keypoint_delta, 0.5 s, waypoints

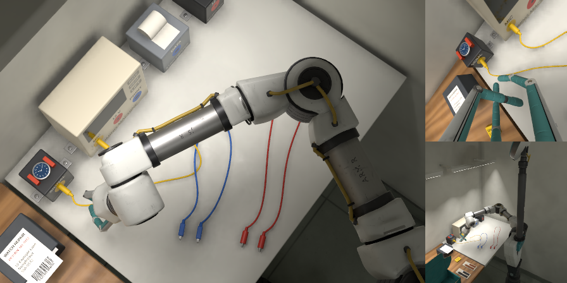R -260 1337 260, -44 88 16, 81 47 -35, 38, tips 0 54 154, 10 6 199, -10 6 200. Base. Camera 2263, 0 96 28, 100 0 0

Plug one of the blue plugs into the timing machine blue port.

R555500542512508380521501443t500499500i500500500m500500500 B500500500
